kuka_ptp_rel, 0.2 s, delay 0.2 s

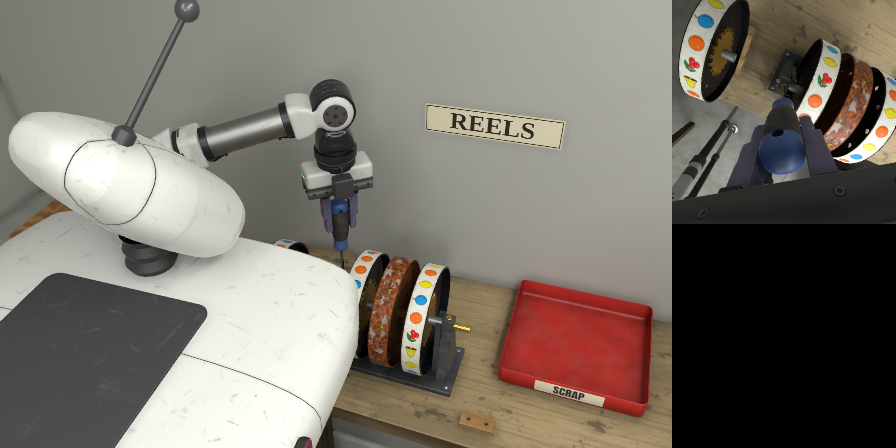R joints -61 116 63 114 55 101 -98, 609 -31 320, 0 0 -100, 59 -81 0, 32. Torso joints 653. Base. Camera -238 -374 1009, 74 30 -60, 34 -94 -6

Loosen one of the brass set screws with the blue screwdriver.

PTP_REL {A1 1.54, A2 -1.30, A3 -5.62, A4 -2.42, A5 1.13, A6 5.22, A7 19.67}
GRIP(21.8)
SET_torso({t1 1.2})
